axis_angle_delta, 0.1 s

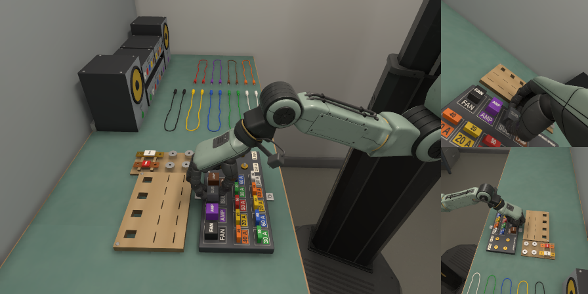R 316 -458 51, 1 -2 -100, 37 -93 2, 22, tips 19 36 148, 31 76 150, 8 77 149, -13 51 68. Base. Camera 692 -286 525, -72 -29 -63, -39 92 2

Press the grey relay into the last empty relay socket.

position: -0.1 0.1 -1.4; rotation: 0.75 0.66 -0.01 0.4; gripper: 0.7; thumb: 0.4 3.4 -1.3; index: -0.2 -1.6 -0.5; middle: -0.1 -1.6 -0.6; ring: 0.0 0.1 -0.1
base: 0.0 0.0 0.0
